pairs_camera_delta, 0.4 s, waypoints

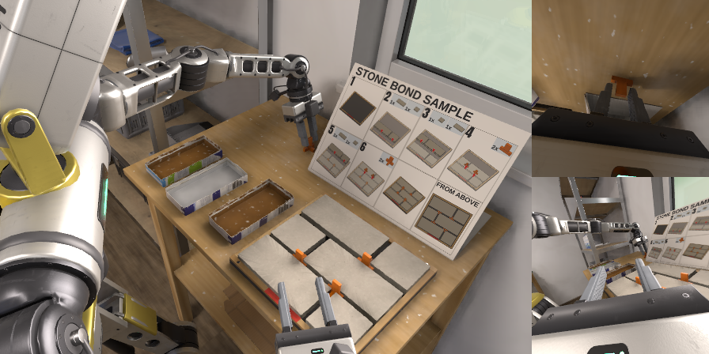R 58 183 674, -15 -77 62, 99 -10 11, 52. L 124 -107 1165, 23 87 44, 73 -45 51, 28. Base. Camera 726, 0 -75 -66

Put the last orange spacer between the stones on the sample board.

R: position x=+0 y=+0 z=+0 | L: position x=+0 y=-11 z=-10 rotation rx=+0.0 ry=+0.0 rz=+0.0 grip=-22 | base forward=+0 left=+0 turn_left=+0.0
